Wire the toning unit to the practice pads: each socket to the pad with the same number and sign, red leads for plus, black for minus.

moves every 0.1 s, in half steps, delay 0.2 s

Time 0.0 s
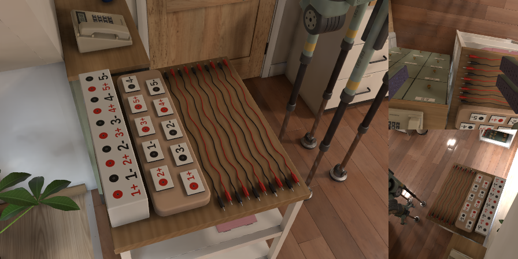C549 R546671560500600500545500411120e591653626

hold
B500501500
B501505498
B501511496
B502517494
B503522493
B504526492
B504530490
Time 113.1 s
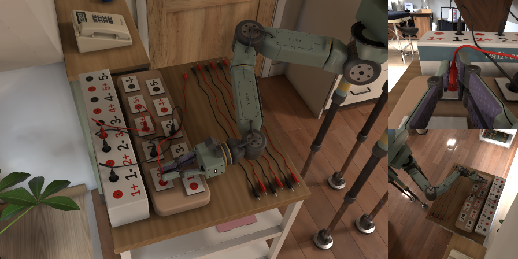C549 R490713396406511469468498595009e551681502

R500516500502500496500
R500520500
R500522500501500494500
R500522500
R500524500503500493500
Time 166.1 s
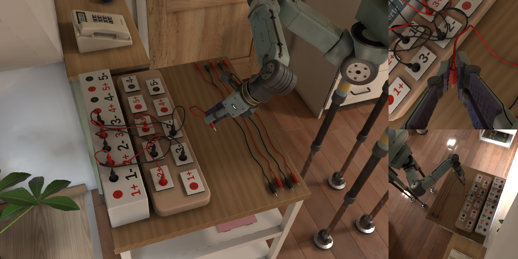C549 R518700438438576520550519584009e562651516

R404480569518464545500e542534596
R403486566517460542500
R401494565516458541500
R402506559514456540500
R407520550511454537500
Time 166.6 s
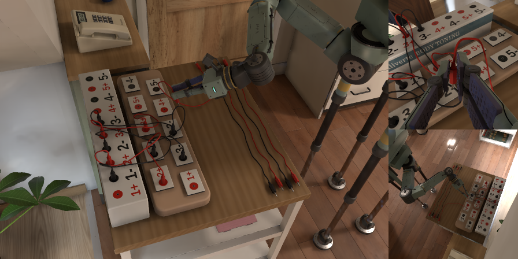C549 R494695456410544506514515598009e572659539

R416536539510456534500
R437554525508462529500
R460562509505474518500
R480552499501488507500
R492532498499496502500
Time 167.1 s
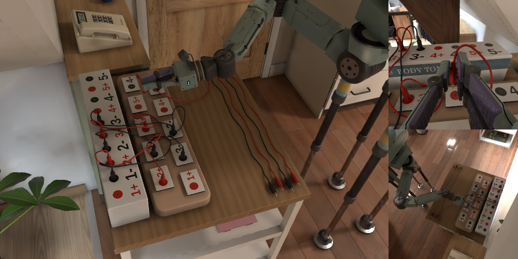C549 R471701468405515474474501597009e582678556

R498514499
hold
hold
hold
R498504499
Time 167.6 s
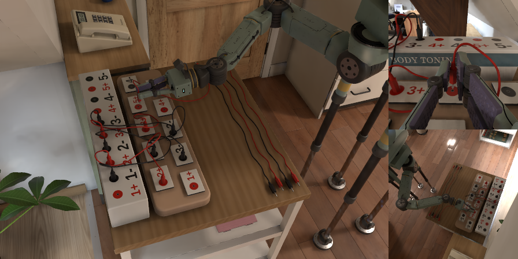C549 R469708468406512469468500595009e582688557

R499508497
R499512497502500501500
R499512497
R496510498
R496508500
R496506500
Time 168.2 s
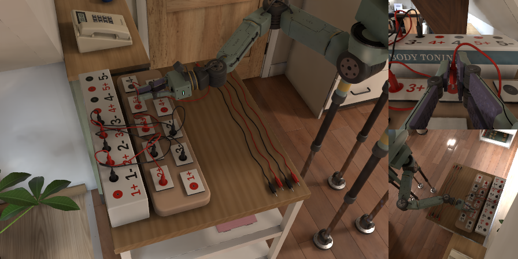C549 R469710467406511469468499595009e582690557

R496504498
R498506499
R500510500
R500512500
R501516498
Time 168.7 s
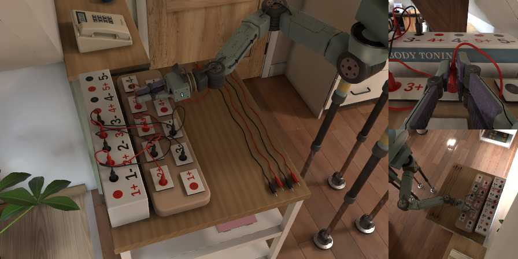C549 R468712467406511469469499595009e581691556

R501516498
R501520498
R501518498502500496500
R500522500
R498526499502500492500
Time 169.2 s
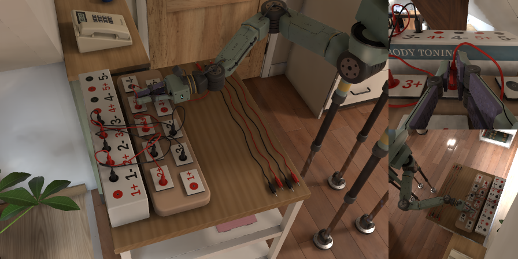C549 R468714467405510469469498595009e581694556

R498530499
R498532499502500492500
R498534499502500492500
R498534499502500492500
R498540499
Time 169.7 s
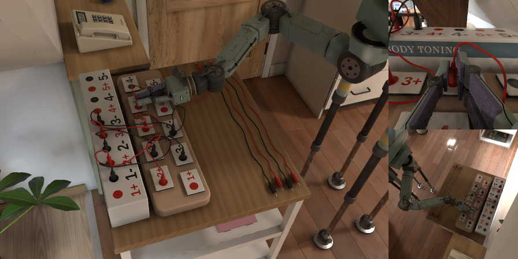C549 R467715467406512469469498595009e581693556

R498544499
R496506500500500500500
hold
hold
hold
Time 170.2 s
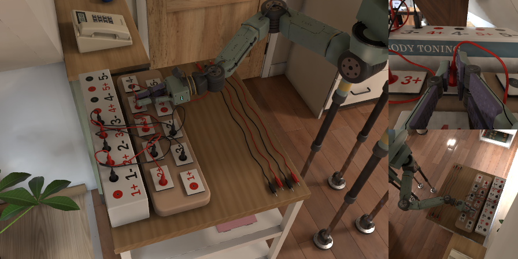C549 R467715467406512469469497595009e580693556

hold
hold
R496500498
R496496498
hold
R496496500499500502500
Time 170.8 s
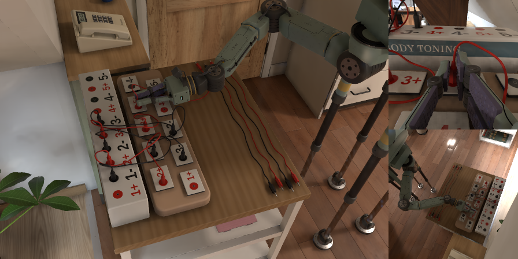C549 R467715467406513469469497595009e581692556

hold
hold
R500500500500500500500
hold
hold
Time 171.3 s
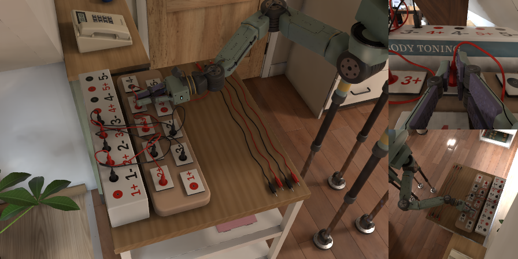C549 R467715467406513469469498595009e580691556

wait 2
R500500500499500502500e498486499
Re494468495
Re491452491
R500500500499500502500e492446489
R500500500499500502510e491452487
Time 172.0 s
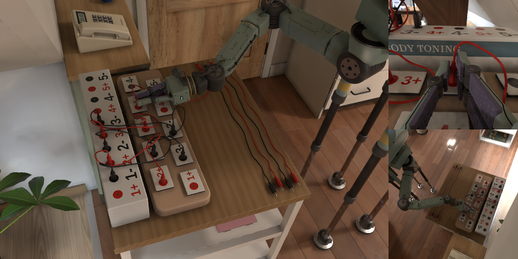C549 R467715467406513469469498595009e580688555

R498498499499500502508e494472490
R496498498e497492496
R497500501500500500500e500502500
hold
R502500501
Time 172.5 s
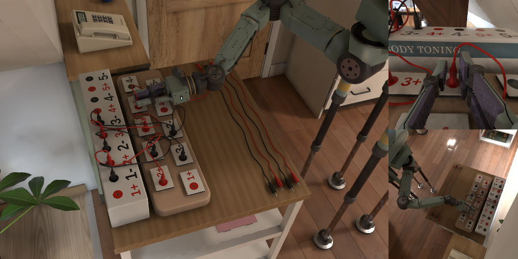C549 R467715467406512469469498595017e578678553

R508498502
R525490508500498500500
R540480513503492499500
R540472515507474495500
R536468513511456492500
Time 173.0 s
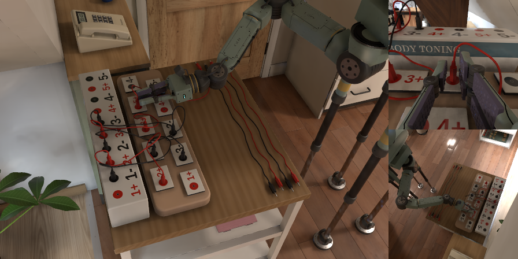C549 R471714468406513468468498595017e580677554

R532466516514448489500
R533464518516444490500
R534462521518444491500
R534464526518448491500
R537462534522448491500
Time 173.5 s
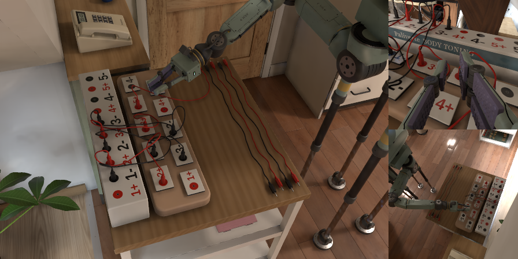C549 R480705472427525436433492574017e594668563

R540462542524450492500
R545458553529452492500
R551460565535456492500
R555464580542464491500e511452487
R554474591547474490500e512464493
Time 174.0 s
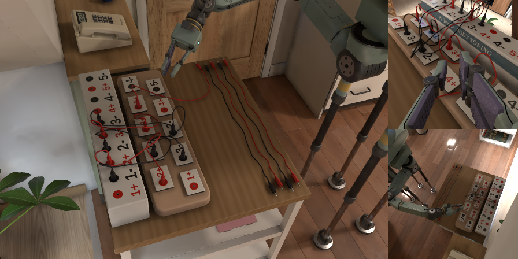C549 R491695483462546420408486536017e599664564

R549488600554482486500e512474495
R544500597555488487500e504484495
R538510592555486487500e496492494
R534518585555484487500e487492489
R530522575552480490500e485496490
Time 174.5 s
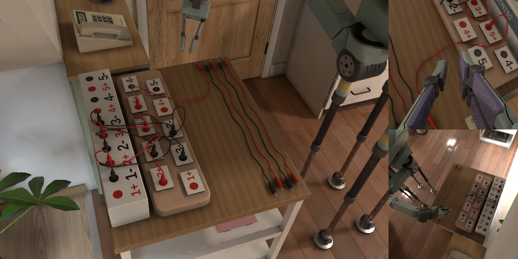C549 R504691507482580443402486511017e602655562

R528524569551476491500e481506493
R525528563550474493500e483504494
R519534556549472495500e491492491
R515536543545472500500
R512534530538474500500
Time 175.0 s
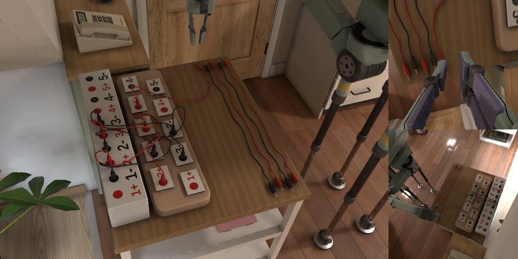C549 R512697525496598481401494487017e599655561

R506526516526482502500e498500499
R501516507515490501500e495508502
R499508502506496501500
hold
hold
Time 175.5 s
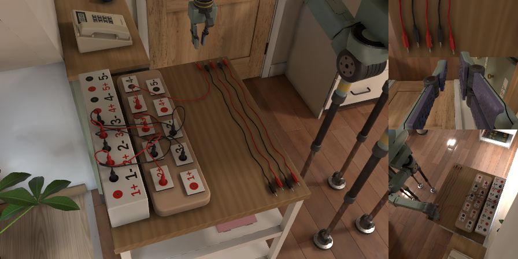C549 R514704531497600506405499469017e599654560

R501502498
R503512495500498500500
R505526489501496498500
R506544483499492497500
R508558479498490499500
R509568482498488499500
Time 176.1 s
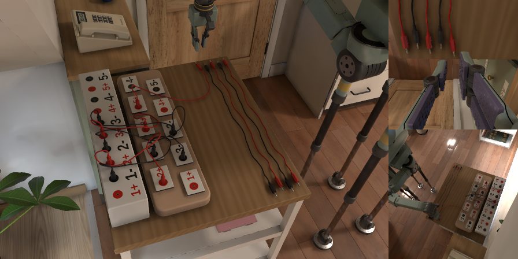C549 R514706530497600507405499468017e599655561

R506566487498488499500
R502560492499492497500
R500554496499494497500
R501538498
R502522501
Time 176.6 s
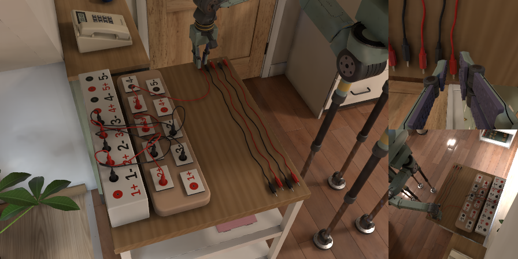C549 R516723526498600505409500459017e598663563

R502510501
hold
R500504500500500500500
hold
hold
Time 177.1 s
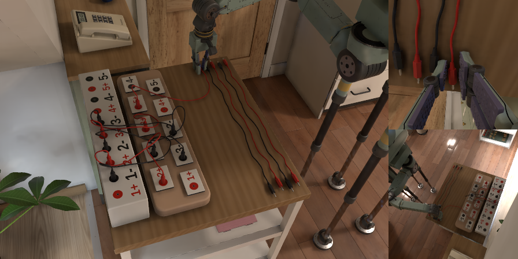C549 R516728526498600505409500458017e598665564

R500504500501500498483
hold
hold
hold
hold
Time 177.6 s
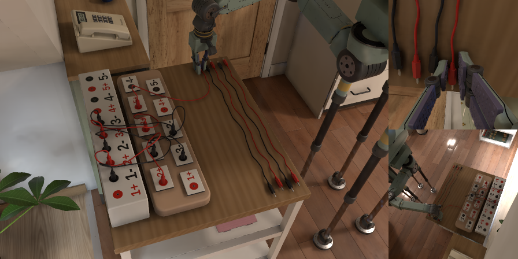C549 R516728526498600504409500458012e597665564

hold
hold
hold
hold
hold
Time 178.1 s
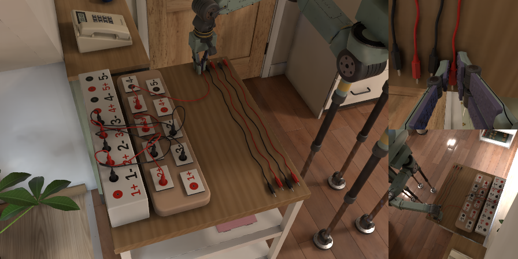C549 R516728526498600504409500458010e597665564

hold
R504488497498500495500
R503470490495502487500
R493442474486508473500
R483422458475512459500
R472418444468518456500
R465428439464522460500
